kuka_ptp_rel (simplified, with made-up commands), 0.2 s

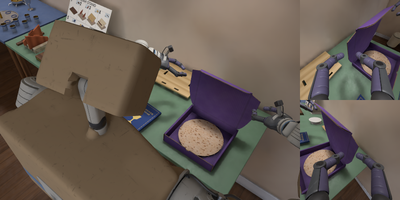R joints 55 45 -36 78 -53 0 137, 605 -260 1070, 64 61 -46, 74 -66 15, 30, tips 0 -23 146, 0 23 146. L joints 56 5 6 54 -71 -40 111, 636 119 1060, 55 -66 -50, -77 -64 0, 30, tips 0 23 146, 0 -23 147. Torso joints 558. Base. Camera -176 -277 1771, 57 41 -72, 60 -80 2

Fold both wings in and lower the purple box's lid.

R: PTP_REL {A1 3.94, A2 -2.10, A3 -1.03, A4 -8.45, A5 -3.86, A6 2.57, A7 1.68}
R: GRIP(29.6)
L: PTP_REL {A1 -0.06, A2 -0.01, A3 0.03, A4 0.18, A5 -0.09, A6 -0.05, A7 0.11}
L: GRIP(29.8)
